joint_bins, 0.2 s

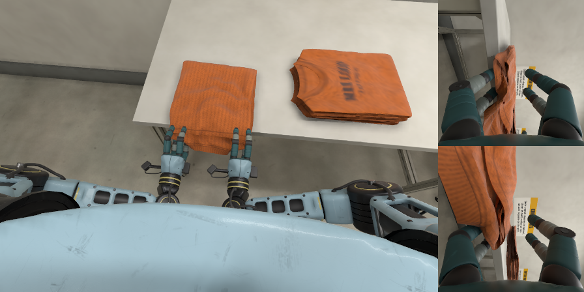R joints 30 21 -106 95 -62 -96 112, 394 -34 828, 100 0 -2, 2 0 100, 54, tips 19 -35 131, 19 35 131, -19 35 131, -19 -35 131. L joints 23 45 -99 106 -72 -88 -61, 388 160 824, 100 0 -2, 2 0 100, 44, tips 18 30 131, 19 -30 131, -19 -30 131, -19 30 131. Torso joints 713. Base. Head 6 66. Camera 111 7 1390, 40 4 -91, 10 -99 0

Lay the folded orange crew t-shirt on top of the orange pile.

129 128 129 127 129 130 129 124 128 128 128 128 128 128 128 128 128 128 128 128 130 128 130 127 130 131 128 101 128 128 128 128 128 128 128 128 128 128 128 128 128 128 128 128 128 128
